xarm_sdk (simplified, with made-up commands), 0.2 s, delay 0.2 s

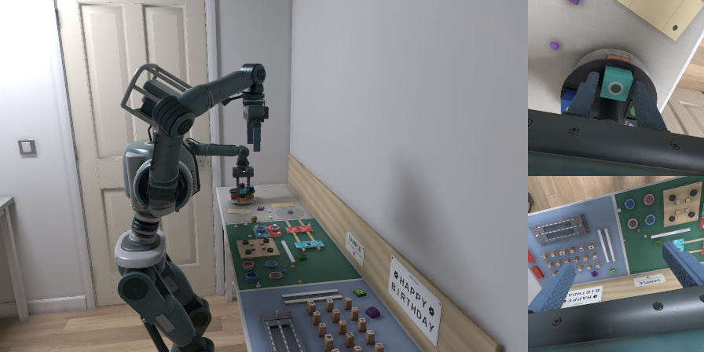R 332 -251 1313, 0 0 -100, 0 100 0, 110. L 411 590 894, 0 1 -100, -100 2 0, 43. Base. Camera 138 -1435 1551, 18 94 -27, 98 -19 0
right.set_servo_cartesian([331.7, -251.4, 1313.2, 180.0, 0.0, -180.0])
right.set_gripper_position(850)
left.set_servo_cartesian([410.9, 590.5, 894.3, 180.0, 0.6, -91.1])
left.set_gripper_position(333)
base.move(0.0, 0.0, 0.0)

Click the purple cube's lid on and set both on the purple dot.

right.set_servo_cartesian([331.6, -251.5, 1313.3, 180.0, 0.0, -180.0])
left.set_servo_cartesian([416.4, 584.4, 913.0, 180.0, 0.5, -92.1])
base.move(0.0, -0.2, 0.0)
